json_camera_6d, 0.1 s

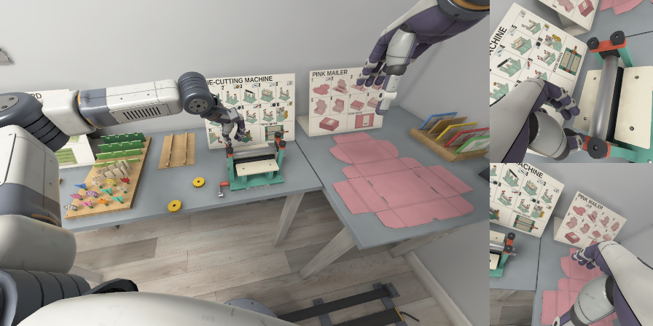R 232 -130 310, 0 69 72, 23 -70 67, 96, tips 15 -12 123, 21 106 124, 4 106 125, -13 107 122, -28 104 102. L -38 -79 588, 0 69 73, -63 57 -54, 26, tips 14 -26 124, 23 -66 125, 6 -68 125, -10 -40 66, -21 -39 60. Base. Camera 540, 0 -69 -72
{"right": {"position": [0.232, -0.130, 0.310], "rotation": [-0.973, -0.166, 0.158, 0.229, -0.705, 0.671], "gripper": 0.096, "thumb": [0.015, -0.012, 0.123], "index": [0.021, 0.106, 0.124], "middle": [0.004, 0.106, 0.125], "ring": [-0.013, 0.107, 0.122], "little": [-0.028, 0.104, 0.102]}, "left": {"position": [-0.038, -0.079, 0.588], "rotation": [0.780, 0.455, -0.429, -0.625, 0.566, -0.537], "gripper": 0.026, "thumb": [0.014, -0.026, 0.124], "index": [0.023, -0.066, 0.125], "middle": [0.006, -0.068, 0.125], "ring": [-0.010, -0.040, 0.066], "little": [-0.021, -0.039, 0.060]}, "base": [0.000, 0.000, 0.000]}

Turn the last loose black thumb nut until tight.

{"right": {"position": [0.230, -0.130, 0.311], "rotation": [-0.973, -0.165, 0.159, 0.229, -0.705, 0.672], "gripper": 0.096, "thumb": [0.015, -0.012, 0.123], "index": [0.021, 0.106, 0.124], "middle": [0.004, 0.106, 0.125], "ring": [-0.013, 0.107, 0.122], "little": [-0.028, 0.104, 0.102]}, "left": {"position": [-0.067, -0.096, 0.606], "rotation": [0.779, 0.454, -0.433, -0.628, 0.565, -0.535], "gripper": 0.026, "thumb": [0.014, -0.026, 0.124], "index": [0.024, -0.066, 0.124], "middle": [0.006, -0.068, 0.125], "ring": [-0.010, -0.040, 0.066], "little": [-0.021, -0.039, 0.060]}, "base": [0.000, 0.000, 0.000]}
